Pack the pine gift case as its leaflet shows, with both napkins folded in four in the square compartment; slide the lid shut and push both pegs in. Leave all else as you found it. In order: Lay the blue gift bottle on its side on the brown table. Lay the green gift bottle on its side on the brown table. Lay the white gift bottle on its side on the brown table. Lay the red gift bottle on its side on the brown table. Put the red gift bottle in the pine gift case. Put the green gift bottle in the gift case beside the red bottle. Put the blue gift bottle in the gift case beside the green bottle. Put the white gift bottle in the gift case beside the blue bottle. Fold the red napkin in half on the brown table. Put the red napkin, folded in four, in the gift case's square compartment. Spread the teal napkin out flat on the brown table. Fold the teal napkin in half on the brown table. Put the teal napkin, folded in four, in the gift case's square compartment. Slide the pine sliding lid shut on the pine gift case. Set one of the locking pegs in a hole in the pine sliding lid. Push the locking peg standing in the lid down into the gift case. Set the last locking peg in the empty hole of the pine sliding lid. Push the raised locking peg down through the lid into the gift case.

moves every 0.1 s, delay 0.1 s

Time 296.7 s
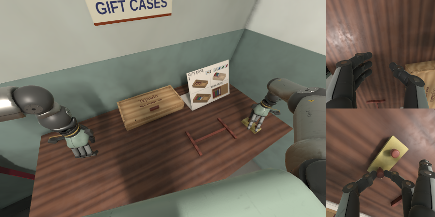C550 R654669372500600500464500407012t500483644i523590639m500513646r477592638e614566312 L416631304500600500478500598039t500530645i523472647m500473647r477472646e364534259 E488550

R498467498
R489464501500498500500
R477464504500496500500
R462470506500494500500
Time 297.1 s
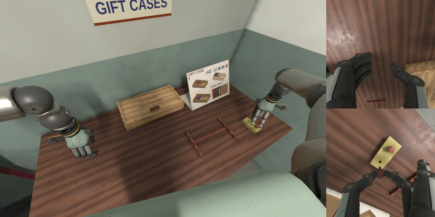C550 R652656372500600500465500406012t500483644i523588641m500513646r477588641e619556309 L416631304500600500478500598039t500530645i523472647m500473647r477472646e364534260 E488550

R452479508499492500500
R447484510499491500500
R447485510499491500500
R447485510499490500500
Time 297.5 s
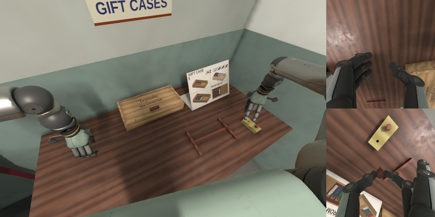C550 R634646376500600499476500403012t500483644i523588641m500513646r477587641e621549307 L416631305500600500478500598039t500530645i523472647m500473647r477472646e364534260 E488550

R448485510499490500500
R448487509499491500500
R447488509499491500500
R446490510499490500500
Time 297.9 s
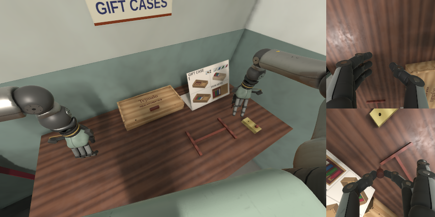C550 R611640380501600498490498401012t500483644i523588641m500513646r477587641e617546311 L416631304500600500478500598039t500530645i523472647m500473647r477472646e364534260 E488550

R446492510499491500500
R447495510499491501500e472492521
R446497510499490501500e466489523
R447498510499490500500e464492522
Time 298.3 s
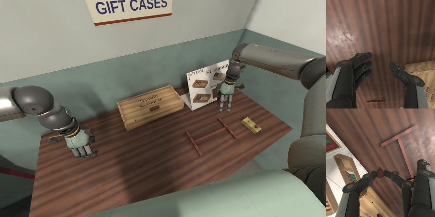C550 R588638385501600497504497400012t500483644i523588641m500513646r477587641e607543319 L416631304500600500478500598039t500530645i523472647m500473647r477472646e364534259 E488550

R447500510500491500500
R446502511500491500500
R448504511499490500500
R448507510499490500500
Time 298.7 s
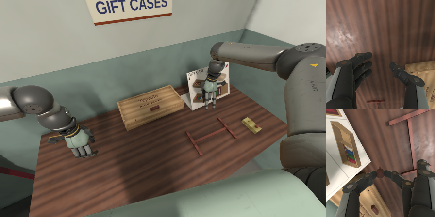C550 R565638390502600496518496402012t500483644i523588641m500513646r477587641e592541328 L416631304500600500478500598039t500530645i523472647m500473647r477472646e364534259 E488550

R448508510500491500500
R448508510500491500500
R449508510499491500500
R449510510499490500500
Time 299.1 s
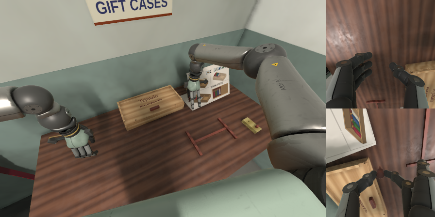C550 R542641395503600495532494405012t500483644i523588641m500513646r477587641e571545334 L416631304500600500478500598039t500530645i523472647m500473647r477472646e364534259 E488550

R452512510500491500500
R465517507500494500500
R480521503500496500500
R494519500
